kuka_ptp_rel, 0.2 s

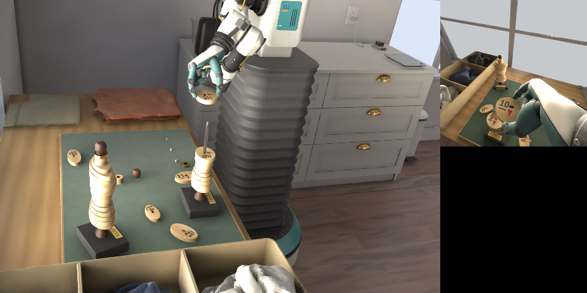R joints 37 23 102 -14 -106 83, 535 -453 350, 50 1 -87, 1 -100 -1, 36, tips 15 9 124, 15 77 125, 6 45 63, -10 43 56, -22 42 51. Torso joints 382. Base. Camera 1647 -816 822, -82 31 -47, 30 95 11

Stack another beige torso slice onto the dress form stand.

PTP_REL {A1 -2.54, A2 0.18, A3 -0.20, A4 0.40, A5 2.21, A6 1.65}
GRIP(21.2)
